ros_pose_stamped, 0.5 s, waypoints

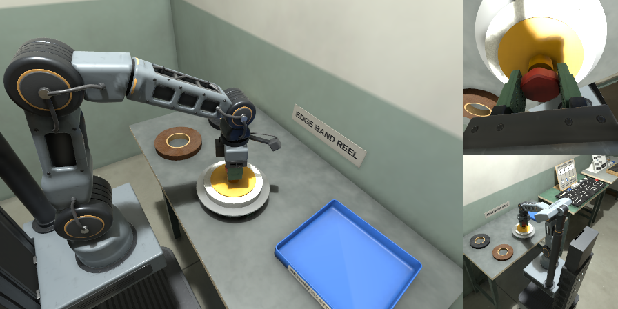R 419 -77 928, 0 0 -100, -46 -89 0, 45. Base. Camera 136 -482 1421, 42 62 -67, 84 -55 2
pose: {position: {x: 0.4192, y: -0.0770, z: 0.9277}, orientation: {x: -0.972, y: 0.235, z: 0.000, w: 0.001}}
gripper: {position: 0.0447}
base: {forward: 0.0000, left: 0.0000, turn_left: 0.000}

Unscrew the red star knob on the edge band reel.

pose: {position: {x: 0.4189, y: -0.0769, z: 0.9315}, orientation: {x: -0.928, y: 0.372, z: 0.003, w: 0.000}}
gripper: {position: 0.0547}
base: {forward: 0.0010, left: 0.0000, turn_left: 0.000}
